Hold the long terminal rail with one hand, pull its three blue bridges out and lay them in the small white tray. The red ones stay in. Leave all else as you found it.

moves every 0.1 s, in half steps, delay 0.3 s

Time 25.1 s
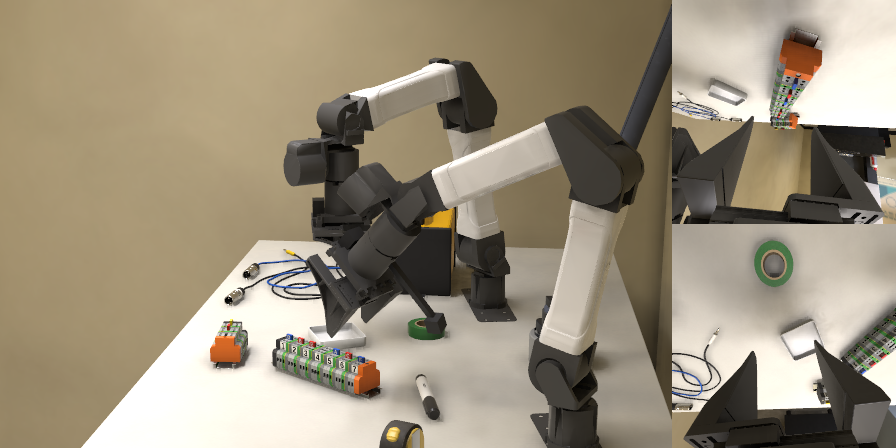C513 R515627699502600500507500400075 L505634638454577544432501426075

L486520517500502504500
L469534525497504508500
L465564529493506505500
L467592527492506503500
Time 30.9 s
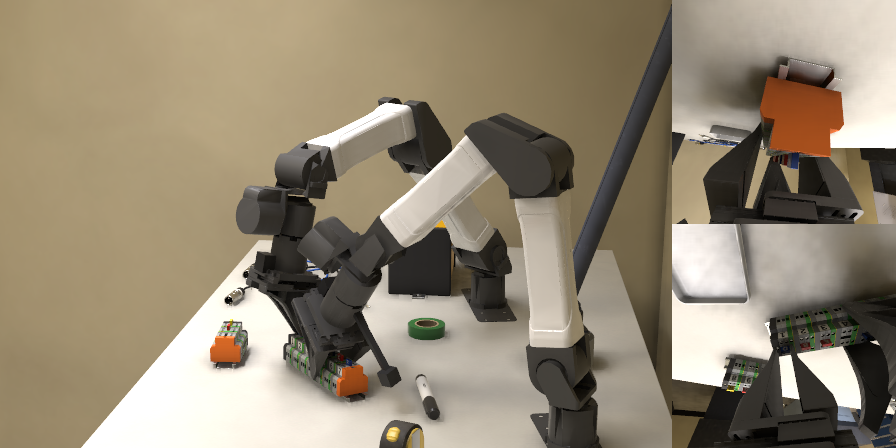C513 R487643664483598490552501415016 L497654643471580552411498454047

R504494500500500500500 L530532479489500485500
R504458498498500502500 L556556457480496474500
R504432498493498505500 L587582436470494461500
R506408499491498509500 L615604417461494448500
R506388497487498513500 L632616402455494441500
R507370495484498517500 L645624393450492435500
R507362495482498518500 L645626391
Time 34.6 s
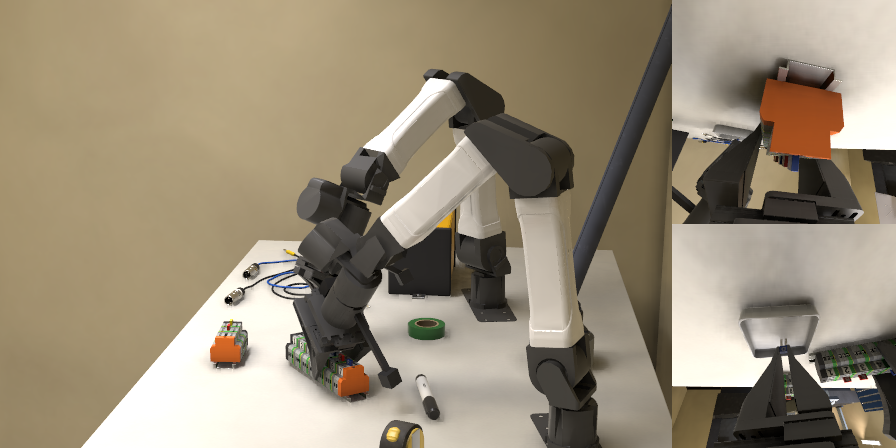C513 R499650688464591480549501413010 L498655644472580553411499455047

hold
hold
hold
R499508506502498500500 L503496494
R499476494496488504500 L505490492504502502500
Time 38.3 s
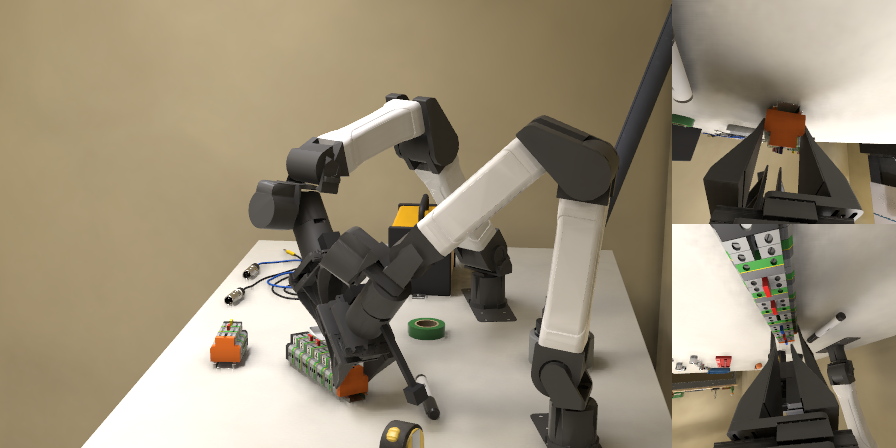C513 R500636642531577444586502550018 L506652629470576558411499455047

hold
hold
hold
R510530497503498494482
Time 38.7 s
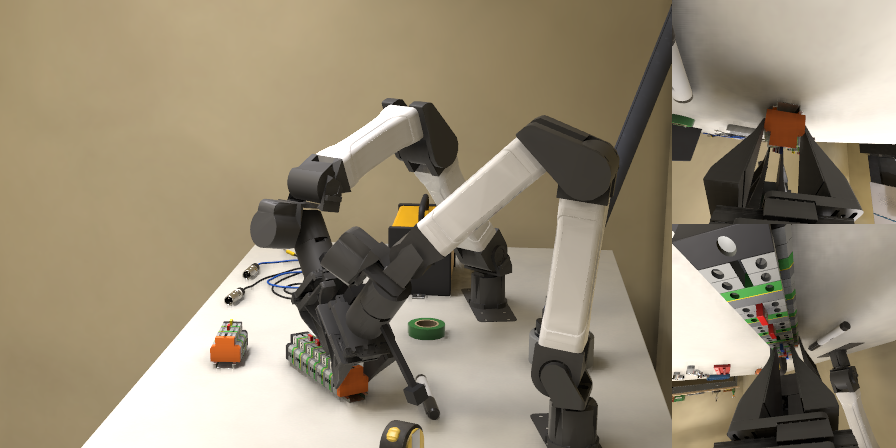C513 R501643641532577444587500550018 L506652629470576558411499455047

hold
R508530499
hold
R508524499502498496500 L513504493498500498500
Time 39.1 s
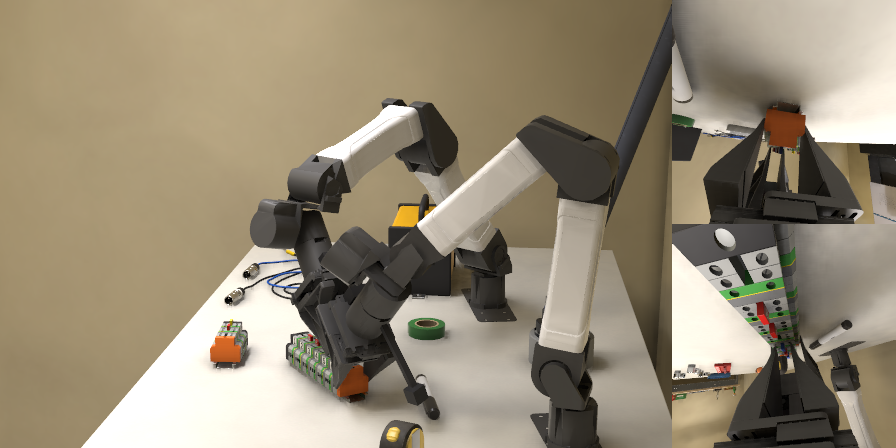C513 R501643640532576444587500549009 L506652629470576558411499455047

R499490494496500500500 L530524481491498487500
R489450487489500505500 L553546467484496474500
R484414478479498510500 L581568450476494461500
R481378470468498515500 L607588436467494449500
R480346460458496522500 L626600426461492442500
R479316450449494527500 L636608419458492438500
R477300446445494529500 L639606417458492438500
R477290444441494530500 L637606417
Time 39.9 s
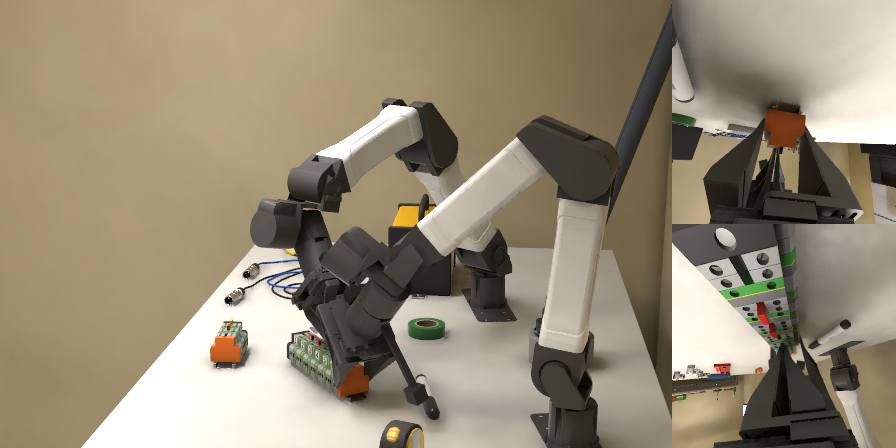C513 R501642641532576444587500549003 L506652629471576558411499455047

R477288444
L637604417458492438500
R487376465462494520500 L636604419
R501476492490496503500 L634604419
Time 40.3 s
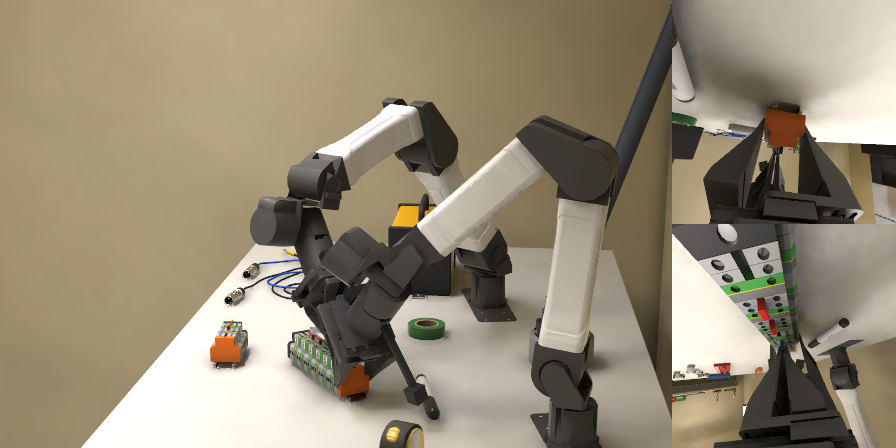C513 R501639641532575443587500549003 L507653629472577557411500455047

R504532504507498493500
R503540506
hold
hold
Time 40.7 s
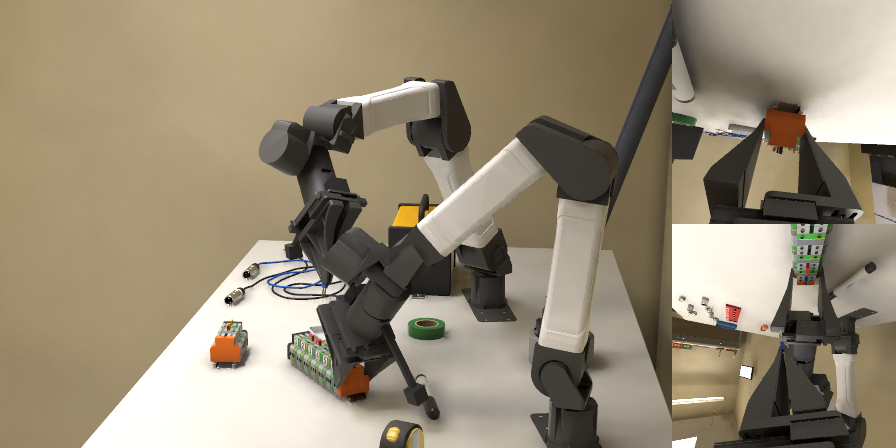C513 R498614634523564426584525548003 L507653629472577557411500455047

R501526536513506493500 L598574441470494455500
R497528570521514492500 L564546462481496472500
R495536612533524489500 L530522485489498487500
R494536648539532488500 L500502502498498500500
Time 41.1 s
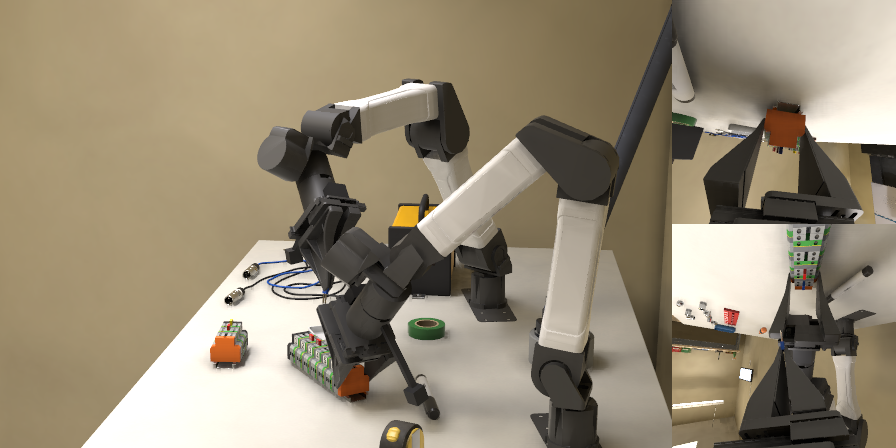C513 R498616634524564427585522548003 L507653628472577557411501455047

R498520667541536490500 L496498504500498502500
R506510671541536490500 L496498502
R520514671542534486500
R532528666544532480500
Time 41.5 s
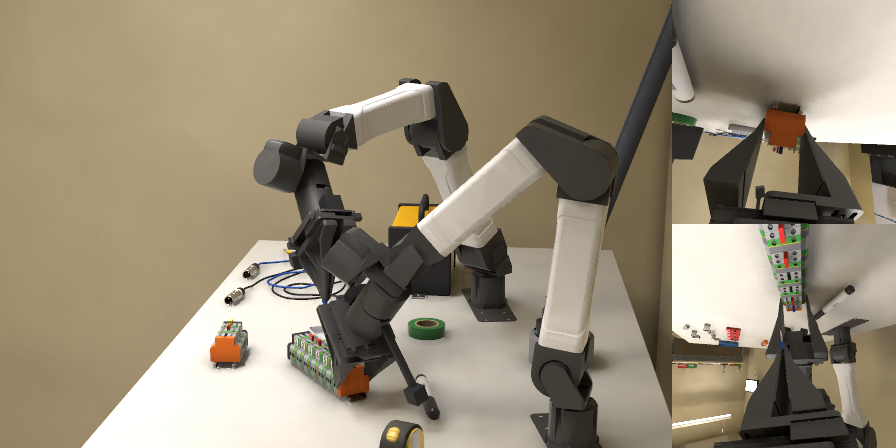C513 R498622641524569432588514545003 L506653629471576558410500456047

R541560659549528467500 L496500498
R544586645555524455500
R535594616549520452500
R522598585542516456500
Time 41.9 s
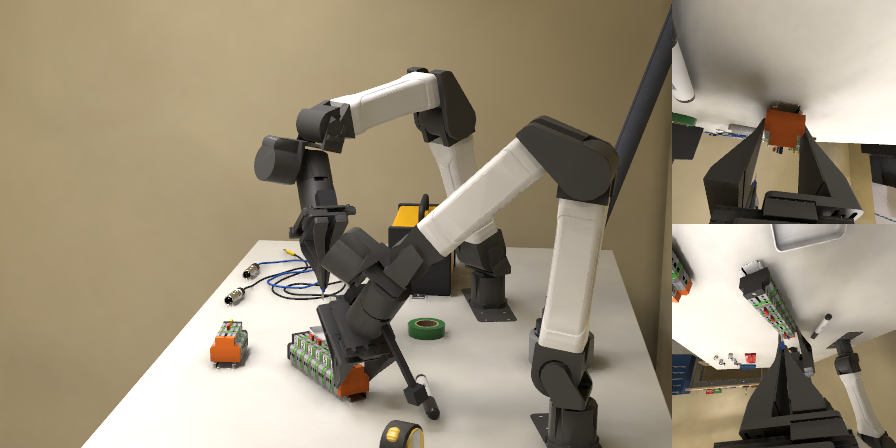C513 R497625667517580443595501530003 L506652630471575559410500456047

R517602558532510465500
R510598537522508476500
R510582525
R504566517
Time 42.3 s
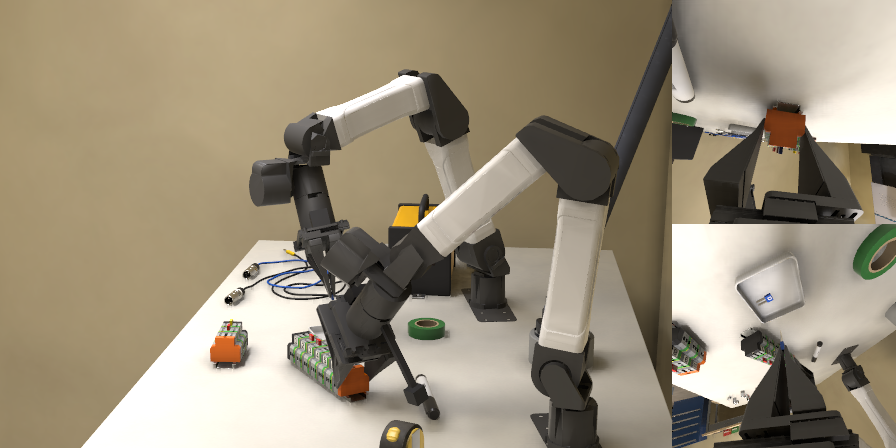C513 R500634683525586456597482519003 L506652630471575559410500456047

R499550512504502496500
R497538508504502498500
R497528508
hold
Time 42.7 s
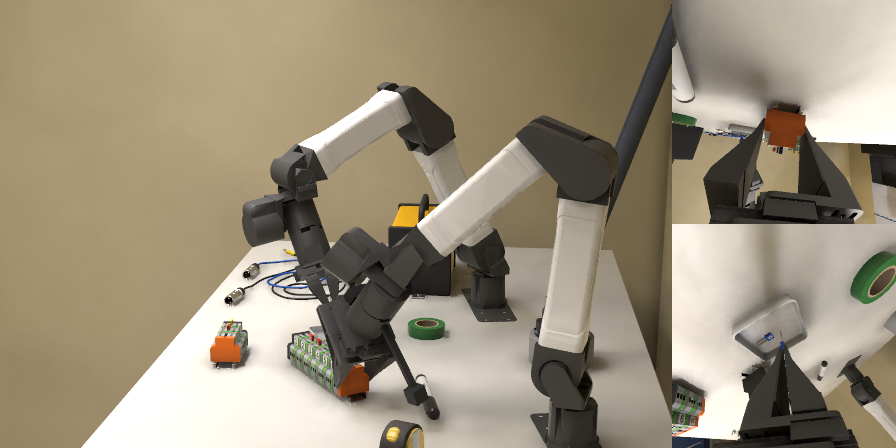C513 R503647688535587465594467513003 L506652630471575559410500456047

hold
R500500500500500500500
hold
hold
hold
R500500500
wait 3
R500500500500500500515 L496500498498498502528
hold
hold
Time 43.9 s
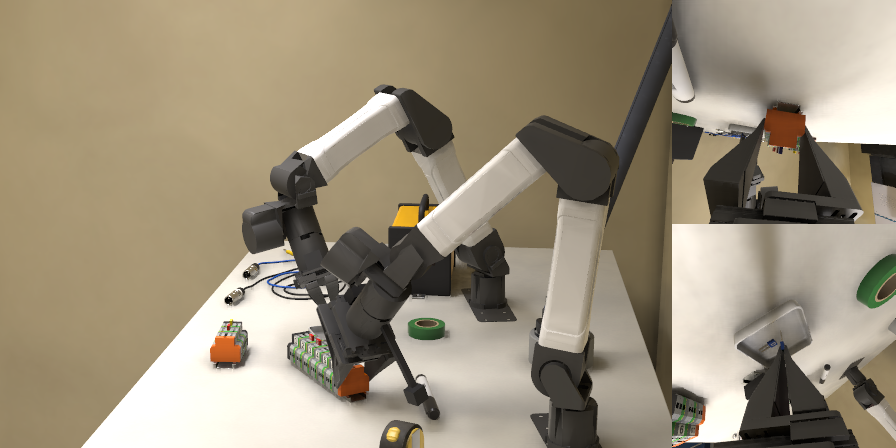C513 R502649688535587465594468513003 L506652630471575559410500456047

hold
R496494498500500502500 L500494498498498500500
R486466483491498513500 L511470493500500496500
R475430465479494528500 L521442488499496488495
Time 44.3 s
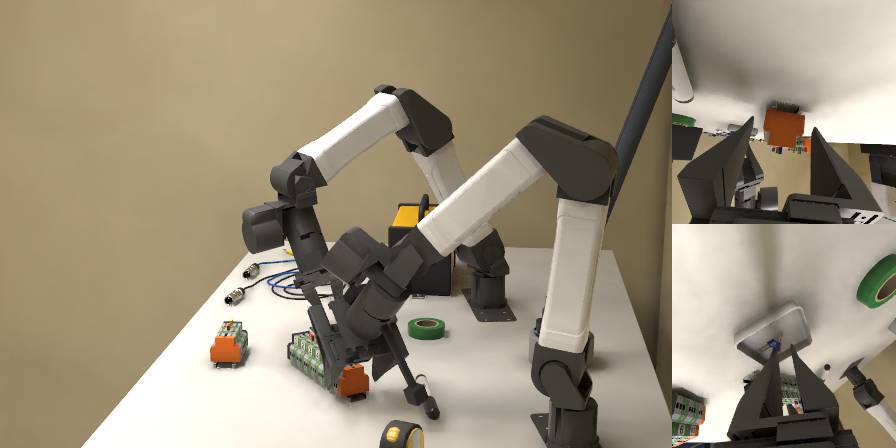C513 R503649688535587465594468513018 L506652630471576558410499456075

R466380453468488543500 L524412476498482478500
R462342434457482554527 L521394474495464469489
R463346406451474550500 L520420476492448457500
R467382380450464537540 L528462481485436442490
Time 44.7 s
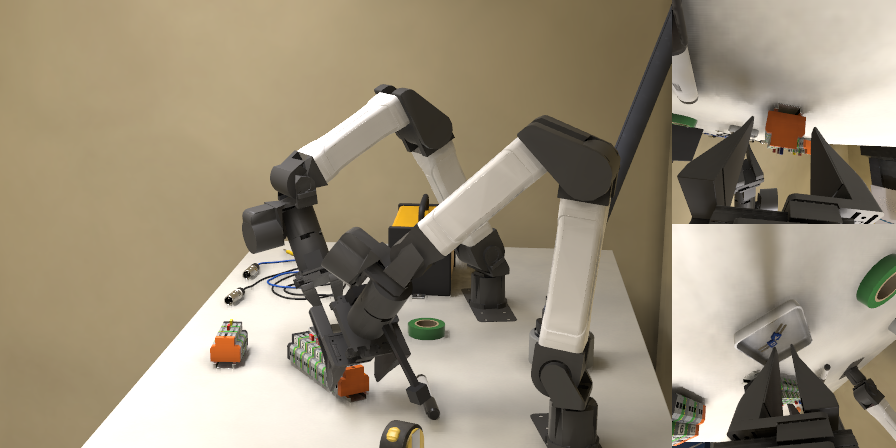C513 R502649688534587464594469514018 L508652629472577558411501455071

R473442359456458522528 L536498483482428434500
R480496351465454509509 L535516487478424432490
R485540364476460498500 L531516493478422436500
R487562386485468492500 L522506498475422443491
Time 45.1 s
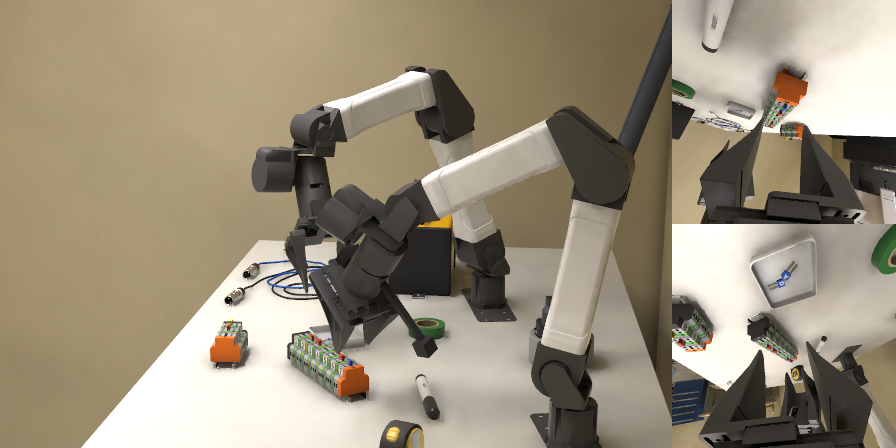C513 R496628678517585449597496526066 L507637627471579553419510442050

R494560417489476493500 L514500499475420449500
R496544441490484495500 L512498501472420453494
R496526459492488497500 L512500499470418457500
R493514469 L512502499468418459497
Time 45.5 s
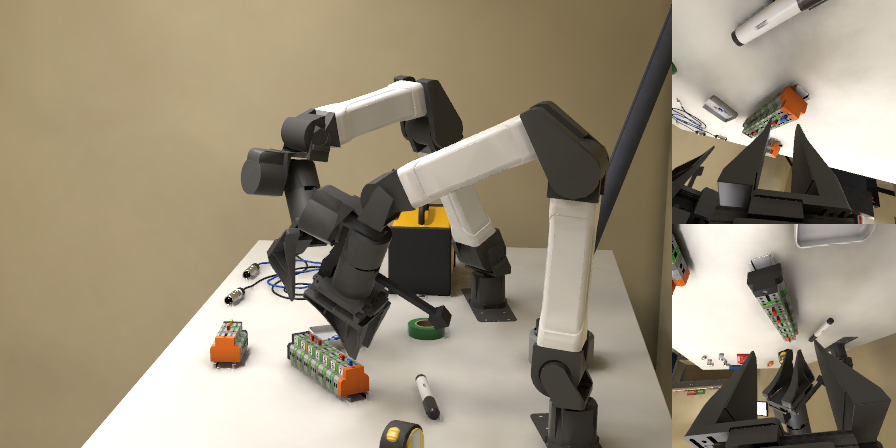C513 R494629658525578443590503543075 L510639627481590539447524419031

R492508475 L510502501465416463500
L506502501463416466500
L502502502462418472500
L498502502462422476500
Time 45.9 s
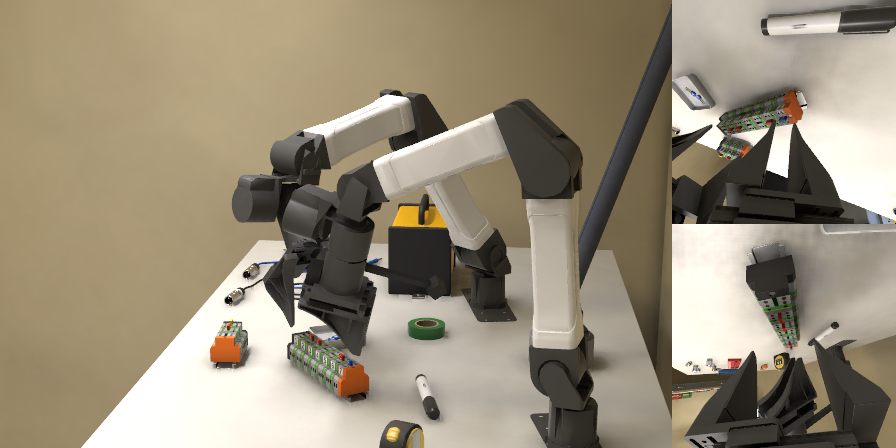C513 R494635653530577444588501548075 L509638628487596526477522405022

L496504502466432483500
L494506501469442487500
L496506502475456492500
L496506504480470494500
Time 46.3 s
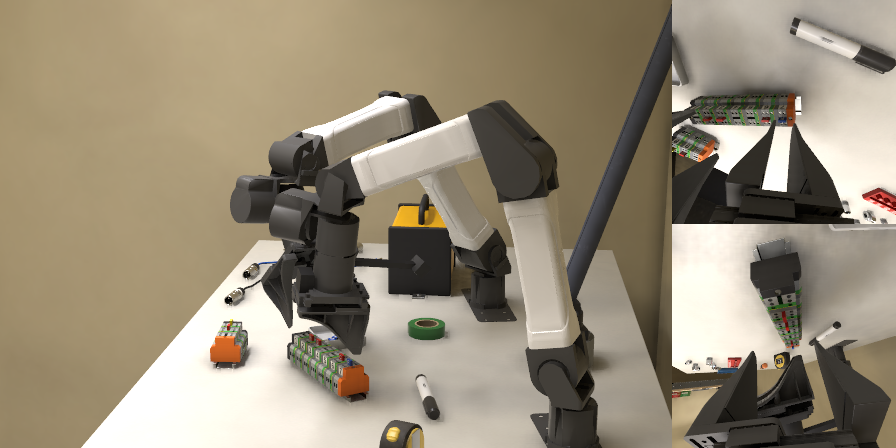C513 R493635652530577443587501549075 L509638629495599509514509402022

hold
L496504504
hold
L498502504496496498500
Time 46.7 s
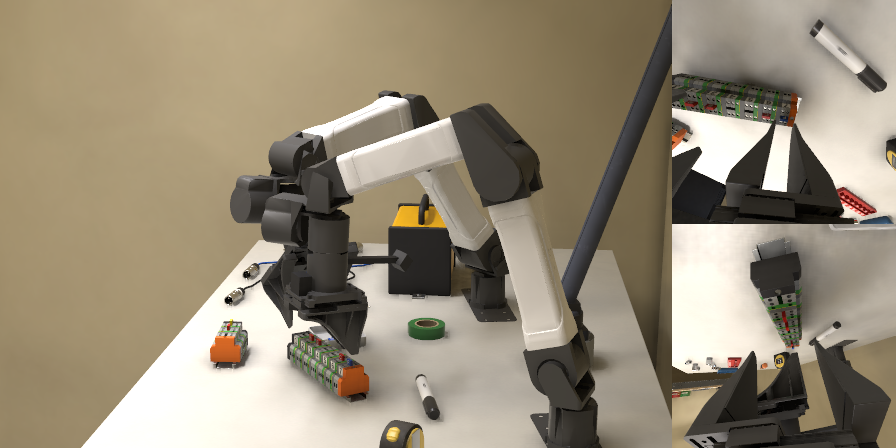C513 R493635652530577443587502549075 L507638629501600496539496408022

hold
hold
R500514482496500502500 L500506504503502494500
R502526478496502504500 L500510502507506491500
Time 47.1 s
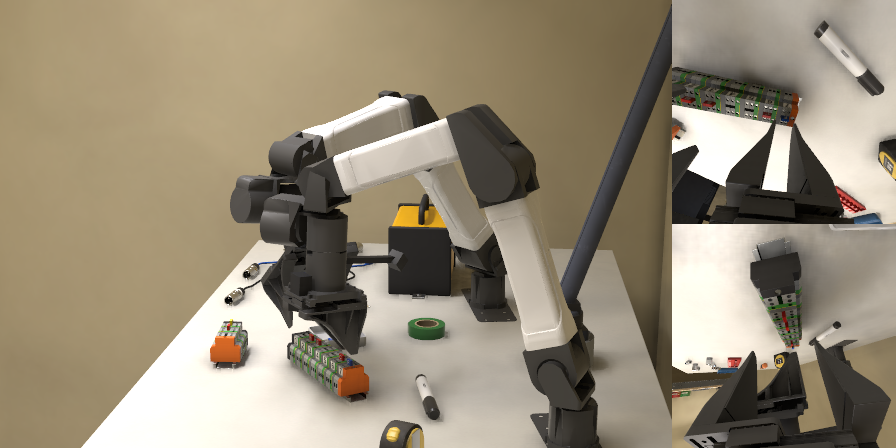C513 R493635652530577443587502549075 L507639630502600493544493410022

R506558476498502502500 L500524500509506489500
R516588481502502498500 L500538500509506489500
R520594484504502496500 L498544498507504491500
R518588484504502498500 L500548496
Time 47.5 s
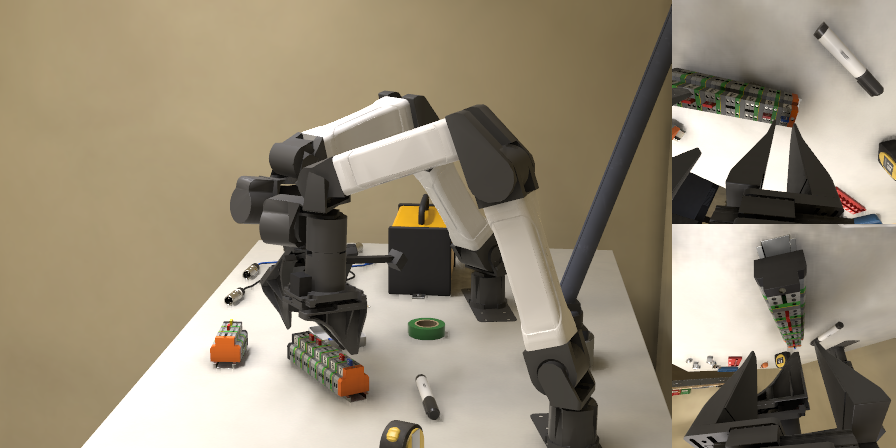C513 R493636651529576443587503549075 L507639630503600494544493410022

R513574487504502498500 L504544496503502492500
R513562491506502497500 L504536496501502494500
R506546497 L502528498
hold
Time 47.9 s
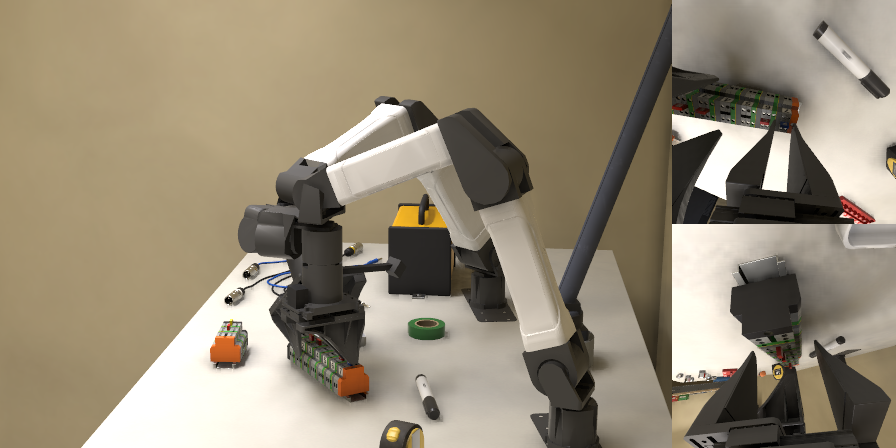C513 R497647650532577444587500549075 L507643629506600496542494409022

R502526500
hold
R506526503506500499460 L502528496500500496478
R506526505506500497460
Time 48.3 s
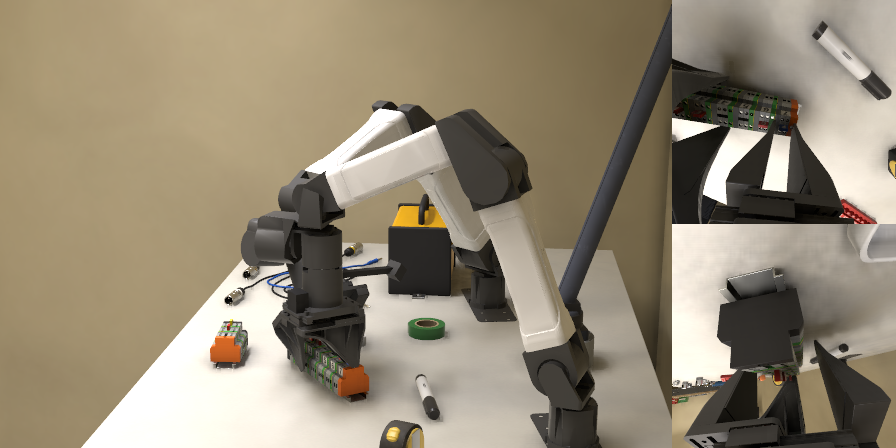C513 R498651649532577444587499549075 L507643629507600497542494409022

R506526505506500497460
R508524505506500497460
R507528507506500497490 L504522498
R512542521515502495490 L506496501
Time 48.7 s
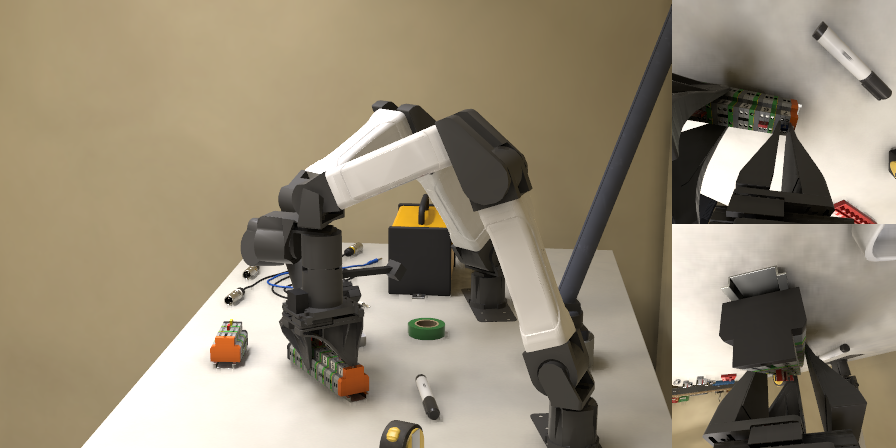C513 R497651649531577444587500549049 L507643629507600497542495409010

R516560540523502492490 L512466503502500498500
R522584558535502489500 L521446508506500497500
R531608577546502484500 L531430511511500495500
R538622588552502483500 L539412516515500493500
R541632596556502481500 L548398519517500492500
R541634598558502481500 L552392519519500492500
L556392521521500492500
L554396521
L548424519515502489500
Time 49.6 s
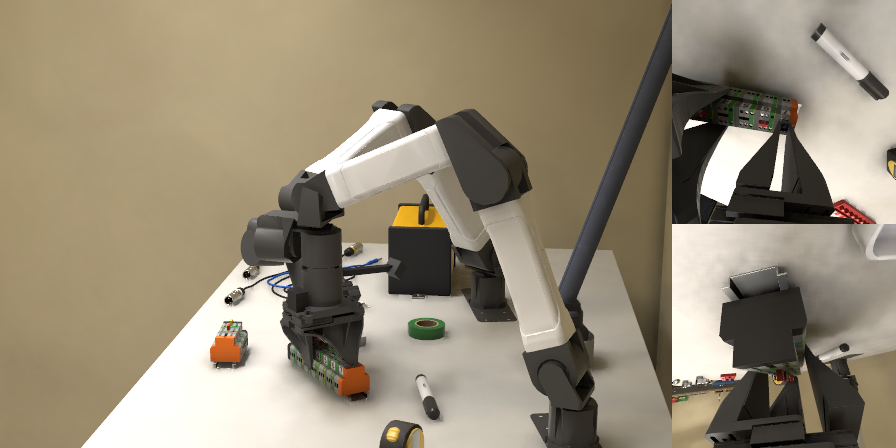C513 R497651649531577445587499549047 L508642629508600497542494409010

R539632596
L519486508
hold
hold
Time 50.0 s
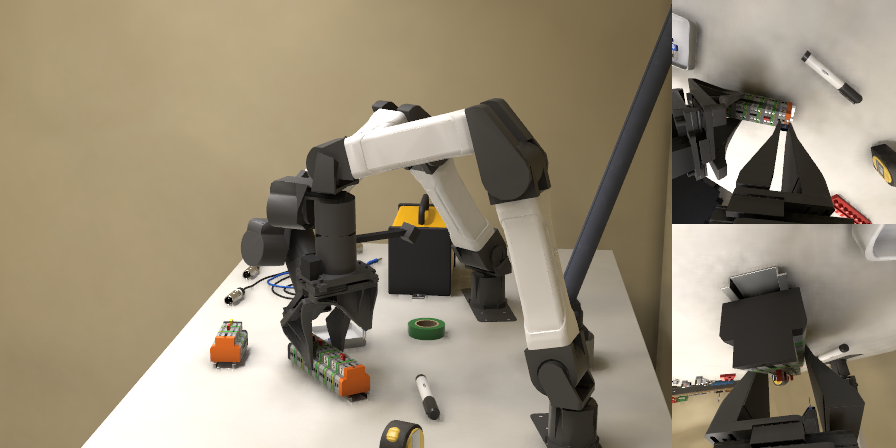C513 R498652650532577445587499549047 L513630631508600505541501409010

hold
hold
R531598569542502486500
R522564544527502491500
R510530517513502495500
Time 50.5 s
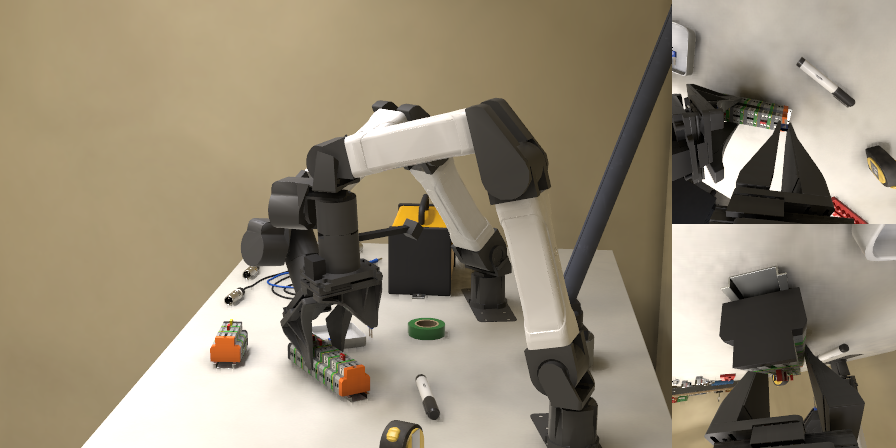C513 R497652650532577445587499549047 L515629631512599505541500409010

R500500496500500498528
R502496496
R506490499500500496500
R505462509
R500426516500500498500
R492384523496500502500
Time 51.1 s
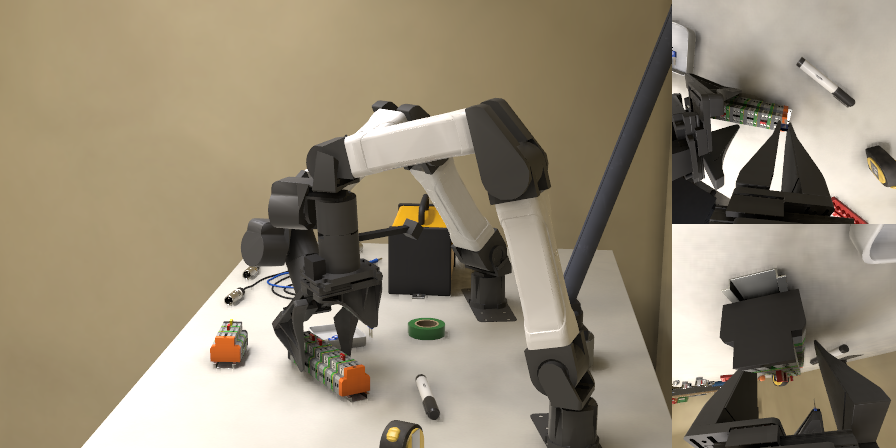C513 R498651649532577444587499549075 L515629631512599505541500409010

R479350534491500509500
R448350557484506521500
R422368583481514530500 L497496512502500502500
R409396608483518534500 L475500530497494510500
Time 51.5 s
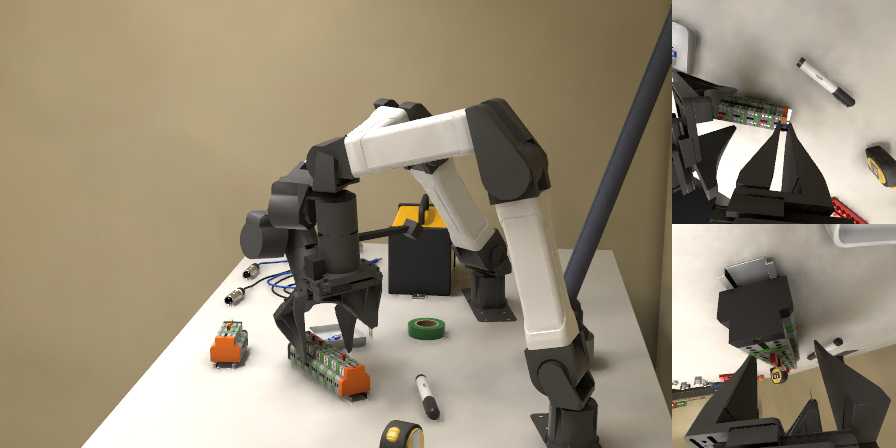C513 R497646651533577446587497549075 L515629631512599505541500409010

R408418622485522535500 L450506556492486523500
R419430631489522535500 L427510591486480537500
R429434634491522535500 L412516624485476547500
R435426634492522539500 L411514648489474553500
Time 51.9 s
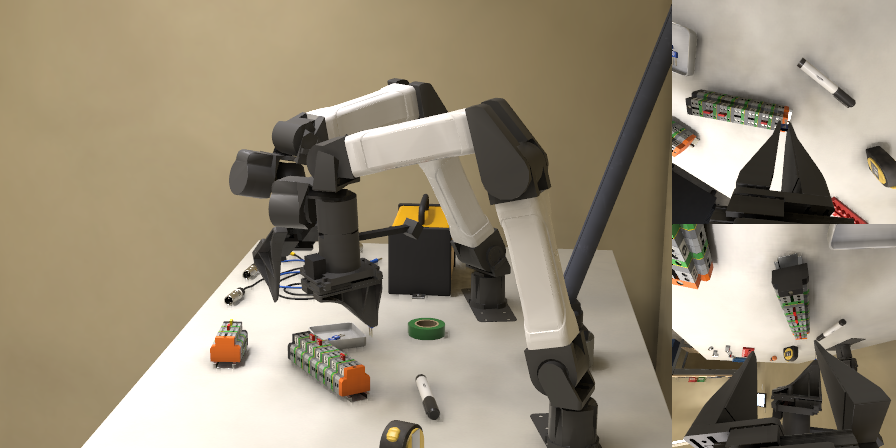C513 R487628659520576438590511542075 L515629632512599505542500409010

R441420635494522544500 L418510659493472554500
R450422640498522544500 L434504662499470552500
R460424647500522544500 L450504660501470548500
R467428652504524543500 L471522650498474540500
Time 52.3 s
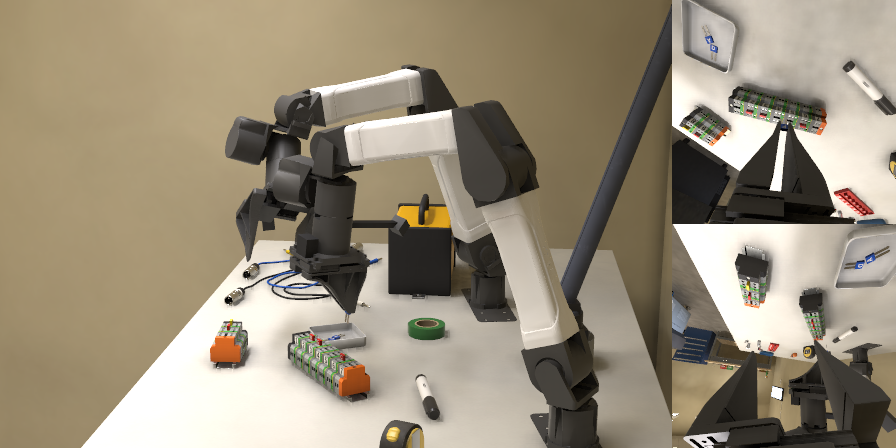C513 R474618683498574433593527526075 L505629650492600500546504411010

R475434652506524543500 L489544638491478527500
R487442635508522537500 L497572618488482517500
R495450614509520533500 L501594593485486509500
R500460584508514525500 L505606557486490503500
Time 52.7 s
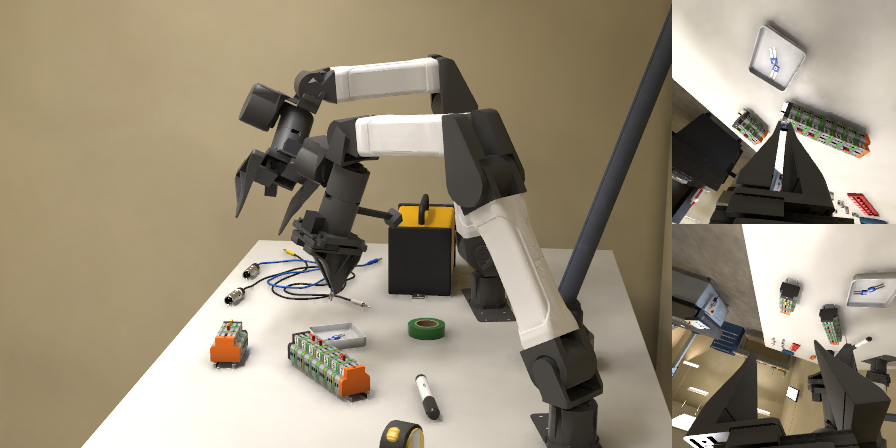C513 R468608705475571434589544513075 L500629674471596499551515415010

R502470562506510519500 L503602532
R502480540505506515500 L498568516496494504500
R501488526505504511500 L491532513503496508500
L493516505
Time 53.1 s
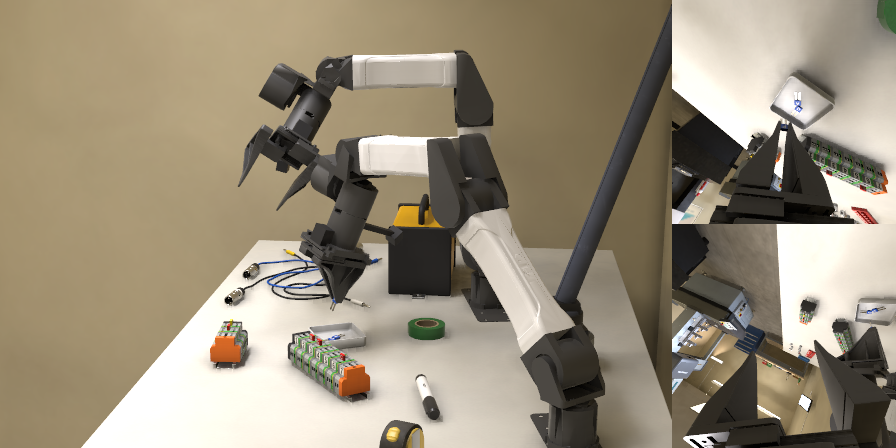C513 R468601722458568439583555504075 L501641689467594494553514417010

L498508502503498506500
L498496504503498506500
hold
hold
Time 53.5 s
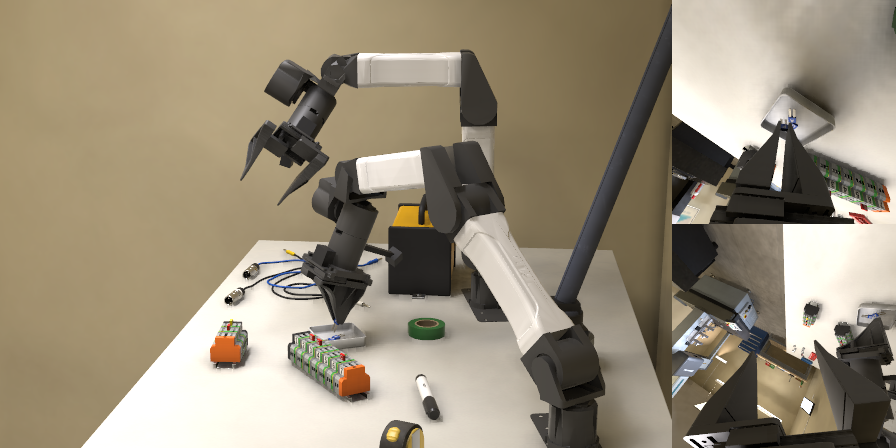C513 R468600725455567441582557502075 L501649690467594492555512417010

hold
L497480506503500506511
hold
hold
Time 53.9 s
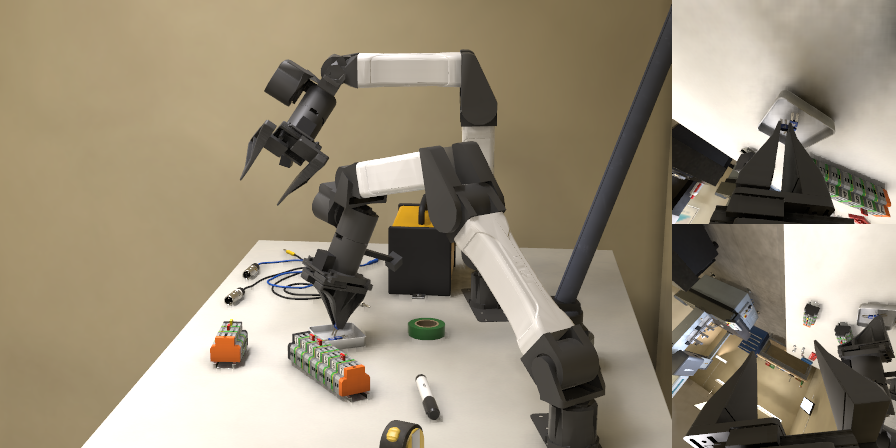C513 R468600725455567441582557503075 L501650690467594491555512417010

hold
L499478506
L499462506507500507500
L500440504511500509500
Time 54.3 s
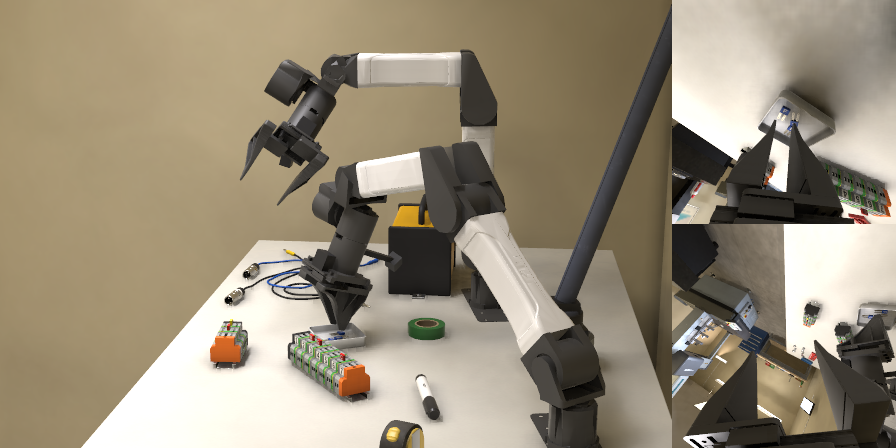C513 R468600725455567441582557503075 L501650689466594491555512417021

L497402488513502511503
L493366467513504513511
L480356434509508513500
L470370399499508510511
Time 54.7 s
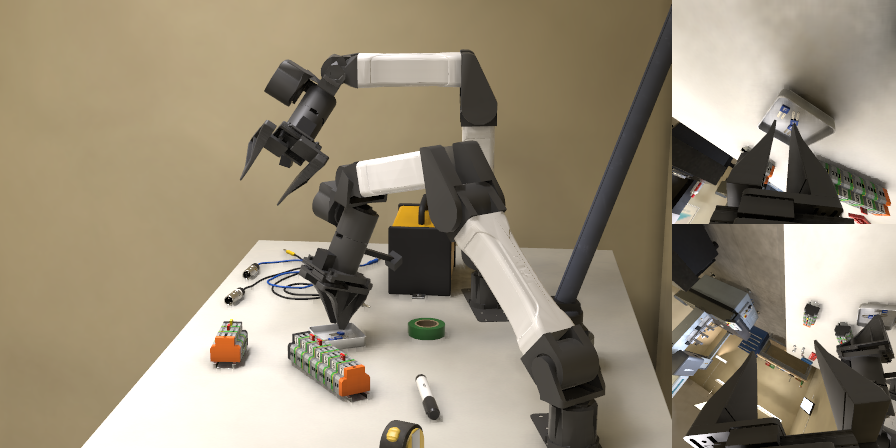C513 R468600725455567441582557503075 L501649689466594492555512417022

L459406359488506503500
L456442335476504496511
L464464328471506489500
L476468331471508487511
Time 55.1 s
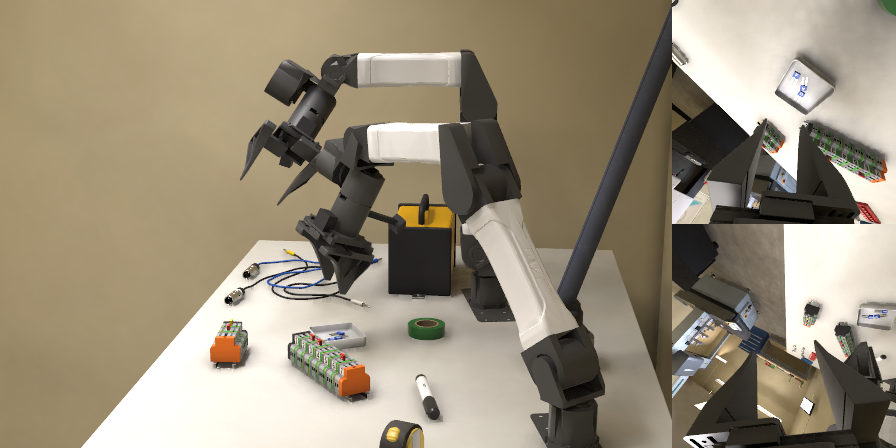C513 R468600725455567441582557503075 L498630683460591499552522417043

L490462334475510488500
L500456337479508488507
L506456352483506490500
L508462374485504491503
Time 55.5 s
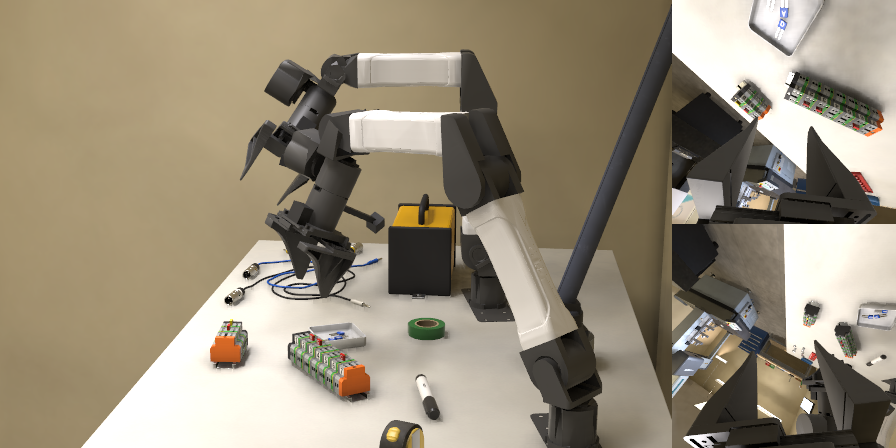C513 R468600725455567441582557503075 L491626660463592489554511417065

L511472405
L512482433491504493500
L512488455
L513490473496502498500
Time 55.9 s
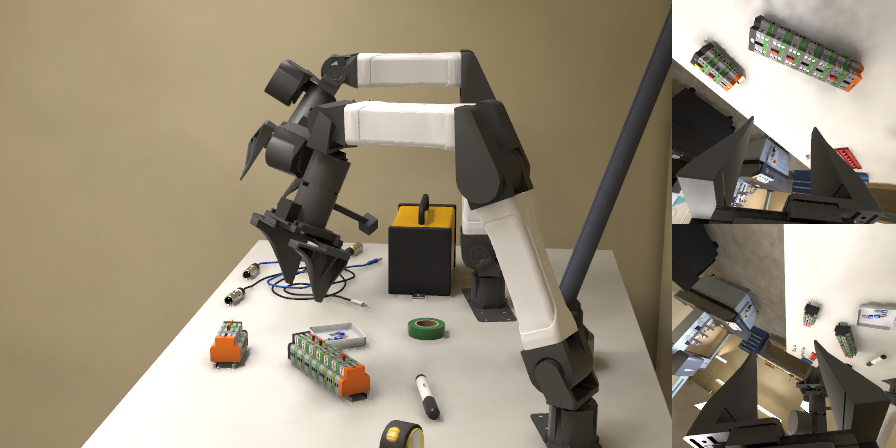C513 R468600725455567441582557503075 L489620639467593482555503416075

hold
hold
hold
hold
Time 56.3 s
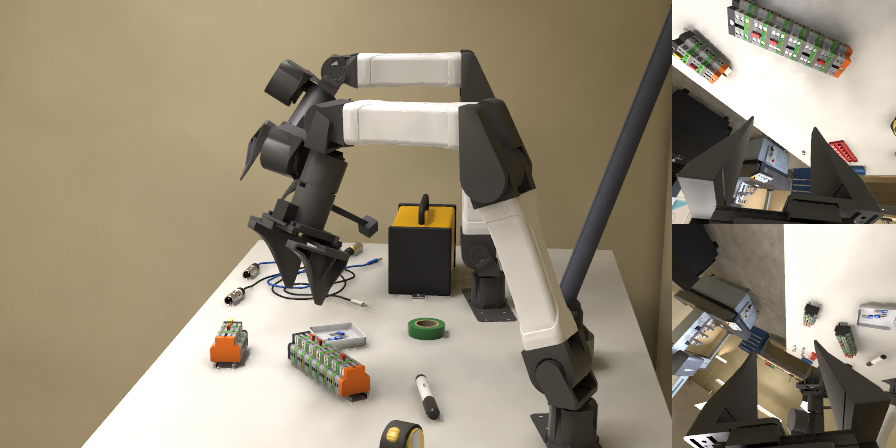C513 R468600725455567441582557503075 L490620634469593480554500416075

hold
hold
hold
hold
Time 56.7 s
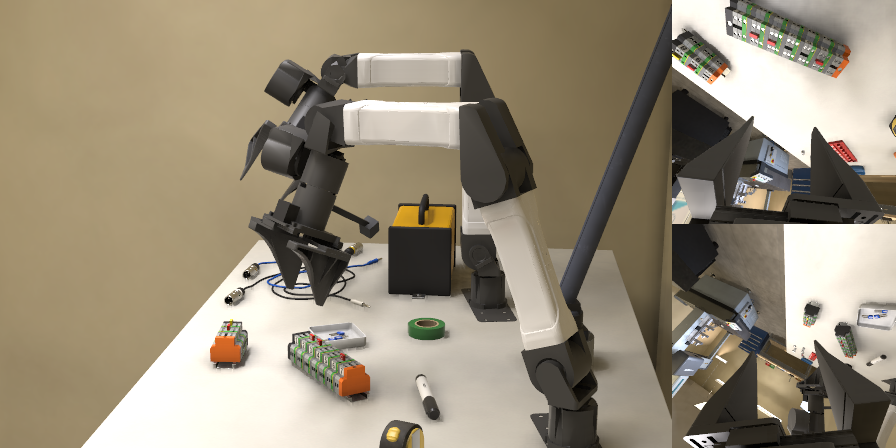C513 R468600725455567441582557503075 L490620634469593480554499416075

hold
hold
hold
hold
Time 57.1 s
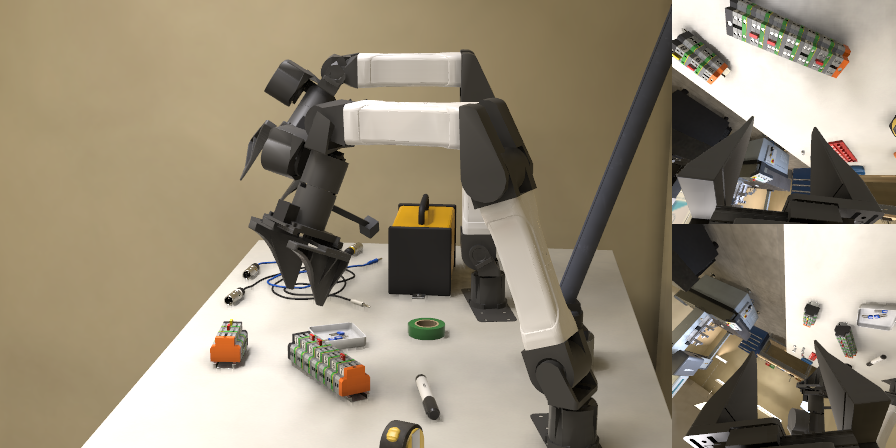C513 R468600725455567441582557503075 L490620634469593480554499416075

done
